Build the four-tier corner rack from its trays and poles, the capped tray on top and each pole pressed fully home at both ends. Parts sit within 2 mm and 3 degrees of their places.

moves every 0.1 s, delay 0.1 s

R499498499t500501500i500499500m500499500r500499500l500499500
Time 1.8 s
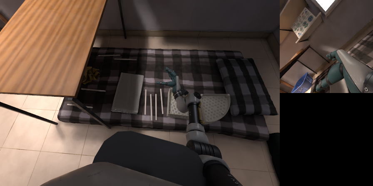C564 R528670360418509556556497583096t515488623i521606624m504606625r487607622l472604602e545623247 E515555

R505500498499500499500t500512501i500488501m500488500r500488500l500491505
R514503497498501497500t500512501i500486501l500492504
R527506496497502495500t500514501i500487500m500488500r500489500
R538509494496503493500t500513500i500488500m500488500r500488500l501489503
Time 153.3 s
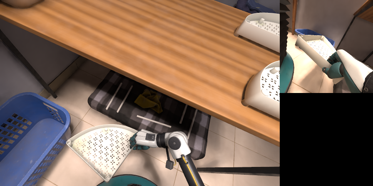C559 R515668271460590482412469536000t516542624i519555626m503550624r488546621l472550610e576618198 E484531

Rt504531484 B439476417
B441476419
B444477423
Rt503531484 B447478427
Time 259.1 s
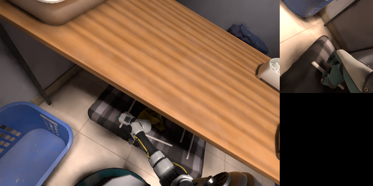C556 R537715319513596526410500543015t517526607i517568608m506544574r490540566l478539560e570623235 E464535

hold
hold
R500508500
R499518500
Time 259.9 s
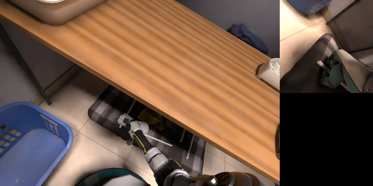C556 R536725319513596526410500543015t517526607i517568608m506544574r490540566l478539560e565624241 E464535

R500505500
hold
hold
Rt501505500i500496501
hold
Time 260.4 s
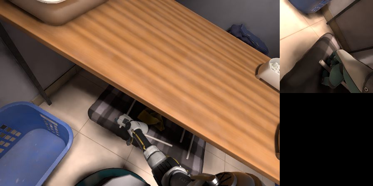C556 R536727320512596527410500543014t517526606i517568607m506544574r490540566l478539560e564624242 E464535

Ri500496501
Ri500496501
Ri500496501
Rt500502500i501496501
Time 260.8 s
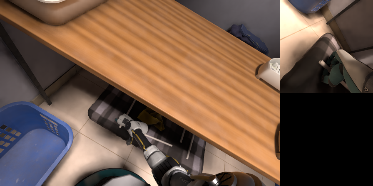C556 R536727320512596527410499543007t518531606i518563607m506544574r490540566l478539560e564624242 E464535

Rt500503500i501496501
Rt500503500i501496501
Rt500503500i500496501
Rt500502499i500497499r500500499l501500499
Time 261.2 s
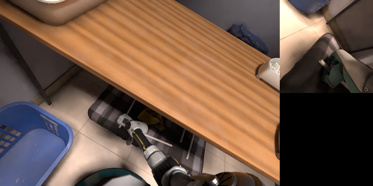C556 R536727320512596527410499543003t518534607i519559608m506544574r490540566l478539560e564624243 E464535

Rt501509495i501491495m500500497r500500497l501500497
Rt502516490i503485490
Rt502517490i503484490m500500497r500500497l501500497
Rt502517491i503482490m500500497r500500497
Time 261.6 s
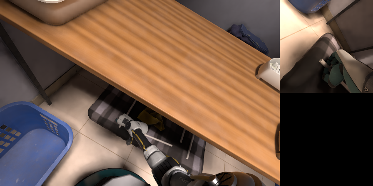C556 R536727320512596527410499543000t518536604i519559606m506544571r490540563l479539557e564624242 E464535

Ri503482490m500500497r500500497l501500498
Rm500500497r500500497l500500498
Rm500500497r500500497l500500498
hold
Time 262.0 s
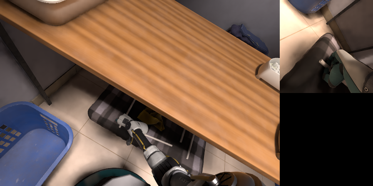C556 R536727320512596527410499543000t517536605i519559607m506544567r490540560l479539554e564624242 E464535

Rm500500497r500501498l500501498
hold
hold
Rm500501498r499501499l500501499
hold
hold
Rr500501499l500501499
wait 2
Rr500501500l502498502
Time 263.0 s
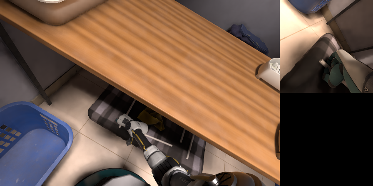C556 R536727320512596527410499543000t517536605i518559607m506545563r490542557l479540553e564624242 E464535

hold
Rl501498502
Rl501498502
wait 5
R501494499
R500487499
R499479500
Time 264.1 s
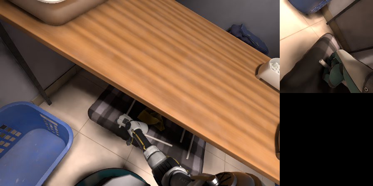C556 R536726319512596526410500543000t517536605i518558607m506545563r490542557l480538554e565624240 E464535

R500476499
R500475500
R500476500
R500484500
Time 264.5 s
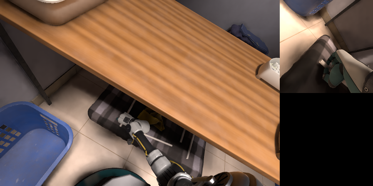C556 R536717319513596526410500543000t517536605i518558607m506545563r490542557l480538554e570623235 E464535

hold
hold
hold
hold
R504497496501497498500
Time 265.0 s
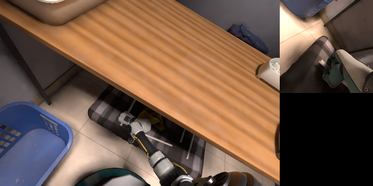C556 R536714319513596526410500543000t517536605i518558607m506545563r490542557l480538554e570623234 E464535

R510496492502493496500
R516494487503489494500
R519493483503486492500
R520492480504484491500
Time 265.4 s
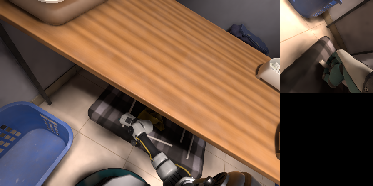C556 R541713316515594531406505533000t517536605i518558607m506545563r490542557l480538554e576621231 E464535

R521492480504483491500
R520492479503482491500
R520492478502482491500
R519493476502482492500
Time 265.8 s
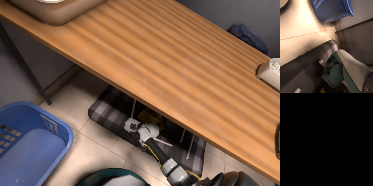C556 R549710308519590539402517509000t517536605i518558607m506545563r490542557l480538554e585616225 E464535

R519493475501482492500
R517493475501481492500
R517493474501481492500
R518494473500481493500
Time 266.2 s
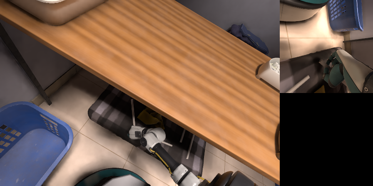C556 R556708298517587546405528483000t517536605i518558607m506545563r490542557l480538554e593611220 E464535

R519494471499481493500
R519495470498481493500
R519496468497481494500
R522498466497481494500
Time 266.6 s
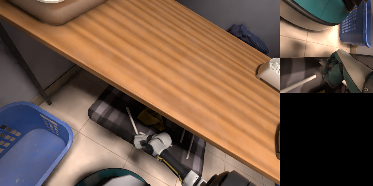C556 R564706286513586549417536458000t517536605i518558607m506545563r490542557l480538554e601604216 E464535

R524499463496482494500
R528501459494483493500
R531502457492484494500
R534505456491487494500
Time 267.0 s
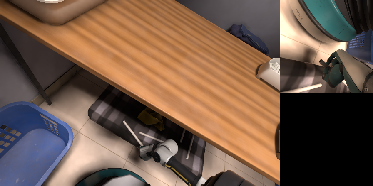C556 R574706270508589545434539436000t517536605i518558607m506545563r490542557l480538554e607597213 E464535

R536507456490490494500
R536509457489494494500
R537510458489498494500
R537511458489502494500
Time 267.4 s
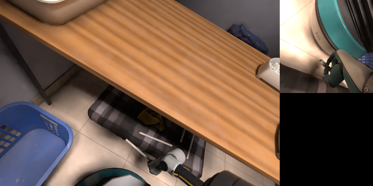C556 R588710251510594533446533423000t517536605i518558607m506545563r490542557l480538554e609593210 E464535

R537511457489505493500
R535511458489508493500
R534511458489512492500
R531511459490514492500
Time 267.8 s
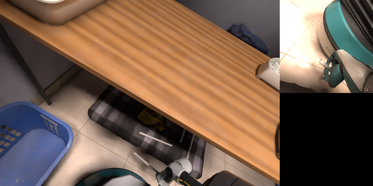C556 R604716233521596516442526423000t517536605i518558607m506545563r490542557l480538554e608593208 E464535

R527510459490515492500
R522508461491516493500
R518507463491517493500
R514507465492518492500
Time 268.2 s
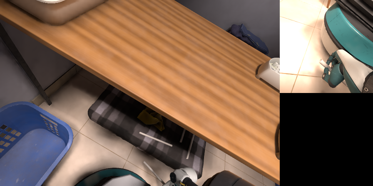C556 R614720215533594497428523434000t517536605i518558607m506545563r490542557l480538554e605597207 E464535

R511507467493518492500
R508505467493518493500
R505505469494518493500
R502504471494517493500
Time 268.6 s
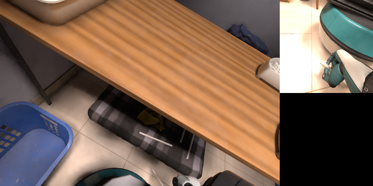C556 R619723201539589477416524452000t517536605i518558607m506545563r490542557l480538554e601601207 E464535

R500504471494518493500
R497503472494518493500
R496503472494518493500
R494502475494517493500
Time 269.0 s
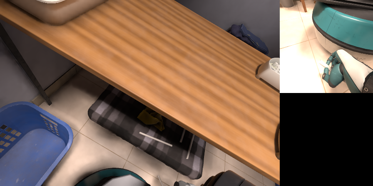C556 R618725188540583460409530472000t517536605i518558607m506545563r490542557l480538554e596605207 E464535

R493501478495515494500
R493501484496512495500
R495500488497509496500
R497500494
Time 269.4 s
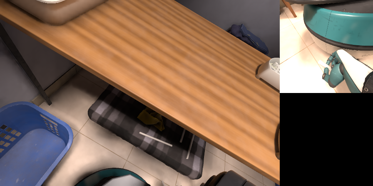C556 R616726180536576447407536489000t517536605i518558607m506545563r490542557l480538554e593607208 E464535

R499499497
R499499500500500500500
R500498500
hold
B498499500
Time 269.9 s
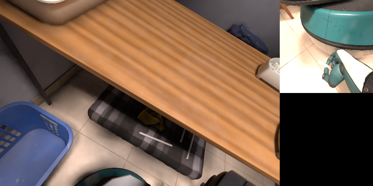C556 R615726178536576445408537491000t517536605i518558607m506545563r490542557l480538554e593608208 E464535

B495497501
B490495501
B486493502
B481490502
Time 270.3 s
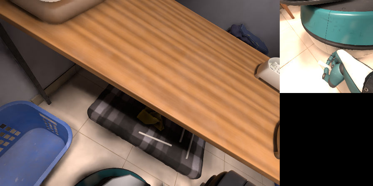C556 R615726178536575445408537491000t517536605i518558607m506545563r490542557l480538554e594607207 E464535

B477488503
B473486503
B470485504
B467483504
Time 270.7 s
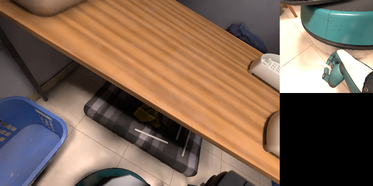C556 R615726178536576445408537491000t517536605i518558607m506545563r490542557l480538554e595608207 E464535

B463481505
B459479505
B456477505
B453475506
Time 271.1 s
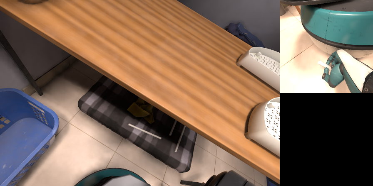C556 R615726178536576445408537491000t517536605i518558607m506545563r490542557l480538554e595608206 E464535

B451474506
B449473506
B446472507
B443471507
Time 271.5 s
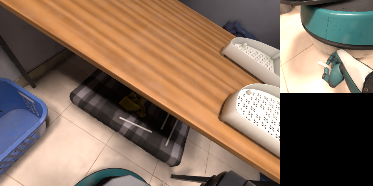C556 R615726178536576445408537491000t517536605i518558607m506545563r490542557l480538554e596608206 E464535

B442470507
B441469507
B440469508
B439468508
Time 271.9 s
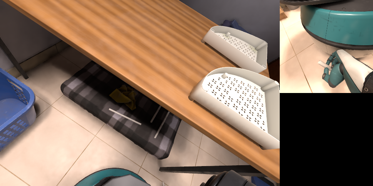C556 R615726178536576445408537491000t517536605i518558607m506545563r490542557l480538554e596608206 E464535

B438467508
B437467508
B437468508
B438468508
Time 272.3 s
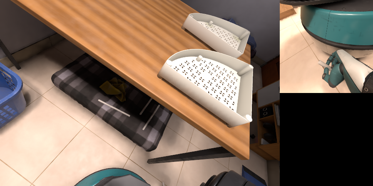C556 R615726178536576445408537491000t517536605i518558607m506545563r490542557l480538554e596608206 E464535

B438468507
B440468507
B441469508
B442470508
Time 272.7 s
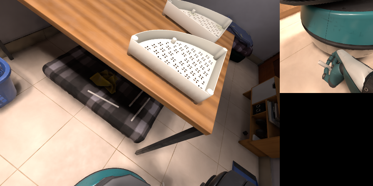C556 R615726179536576445408537491000t517536605i518558607m506545563r490542557l480538554e596608206 E464535

B443471507
B445471506
B448472506
B449474507
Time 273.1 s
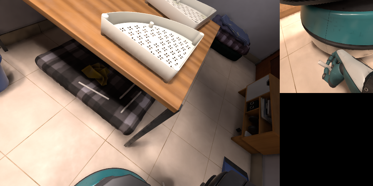C556 R615726179536576445408537491000t517536605i518558607m506545563r490542557l480538554e595608206 E464535

B452475506
B455477506
B459479505
B462481505
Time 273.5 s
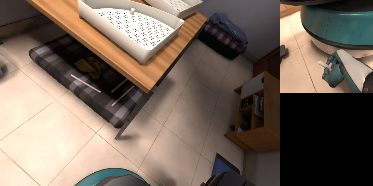C556 R615726178536576445408537491000t517536605i518558607m506545563r490542557l480538554e595608207 E464535

B465482504
B469483504
B473485503
B477488503
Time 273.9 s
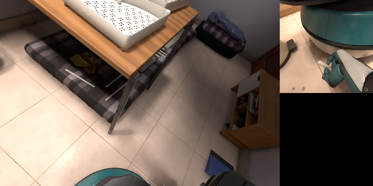C556 R615726179536576445408537491000t517536605i518558607m506545563r490542557l480538554e594608207 E464535

B480490503
B485493502
B489495501
B493496501
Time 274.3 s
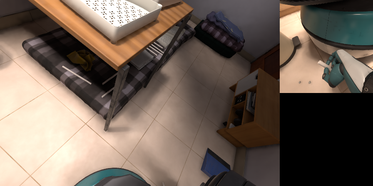C556 R615726179536576445408537491000t517536605i518558607m506545563r490542557l480538554e593608208 E464535

hold
B500498500
B502495500
B503490501
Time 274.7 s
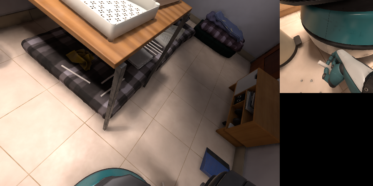C556 R615726178536576445408537491000t517536605i518558607m506545563r490542557l480538554e593608208 E464535

B504485502
B505480502
B506476502
B507472502
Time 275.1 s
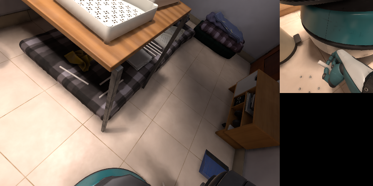C556 R615726179536576445408537491000t517536605i518558607m506545563r490542557l480538554e594608209 E464535

B508468503
B509464504
B510461504
B511457504
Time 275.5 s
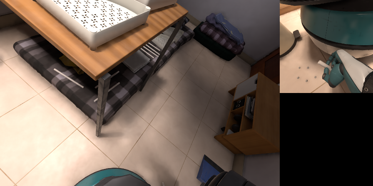C556 R615726179536576445408537491000t517536605i518558607m506545563r490542557l480538554e594608209 E464535

B512453504
B513449505
B514446505
B514443506
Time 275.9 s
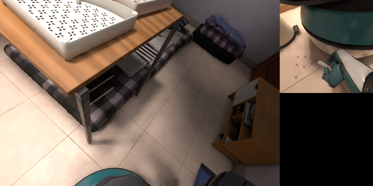C556 R615726179536576445408537491000t517536605i518558607m506545563r490542557l480538554e595608210 E464535

B515440506
B516438506
B517435506
B517434506
